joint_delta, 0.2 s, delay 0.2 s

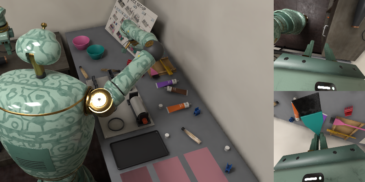R joints 129 38 -124 87 -134 123 37, 555 -366 178, -1 -55 -83, 62 65 -44, 7. L joints 140 70 -101 118 -117 136 118, 383 333 263, 0 0 -100, 87 48 0, 36. Torso joints 272. Base. Camera -681 -527 1160, 70 13 -70, 19 -98 0

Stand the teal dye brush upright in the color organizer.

R544462450586504460292494 B500500500
